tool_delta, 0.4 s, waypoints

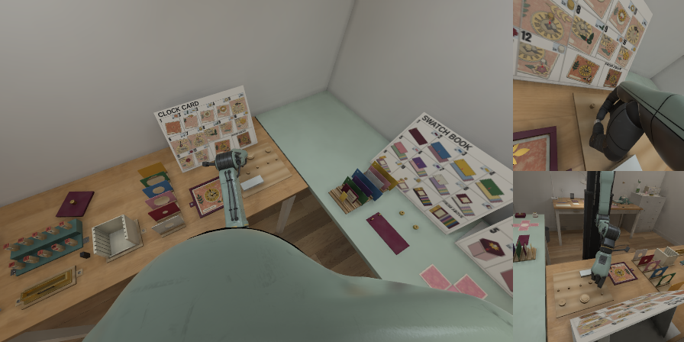R -98 803 552, 0 100 2, 21 -1 98, 0, tips 22 42 128, 25 68 130, 8 53 76, -13 51 67. Base. Camera 832, 0 83 56, 100 0 0

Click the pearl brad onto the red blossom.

R501468472473512500500t501505498i501495498m500499501r500500500 B501500500
